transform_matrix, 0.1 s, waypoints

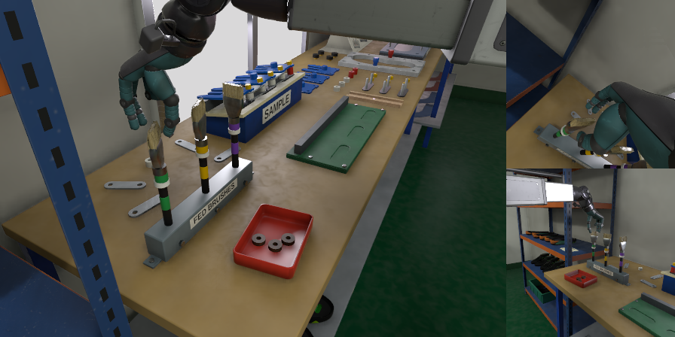R 761 172 247, 0 0 -100, 100 -2 0, 46, tips 15 17 122, 24 78 123, 6 79 123, -8 32 78, -18 32 70. Camera 382 533 480, 42 -74 -53, -87 -49 0
matrix: 0.022 1.000 0.001 0.761 1.000 -0.022 0.002 0.172 0.002 0.001 -1.000 0.247; gripper: 0.046; thumb: 0.015 0.017 0.122; index: 0.024 0.078 0.123; middle: 0.006 0.079 0.123; ring: -0.008 0.032 0.078; little: -0.018 0.032 0.070

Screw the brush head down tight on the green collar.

matrix: 0.007 1.000 -0.002 0.761 1.000 -0.007 0.000 0.172 0.000 -0.002 -1.000 0.318; gripper: 0.047; index: 0.024 0.078 0.122; middle: 0.006 0.080 0.122; ring: -0.008 0.031 0.077
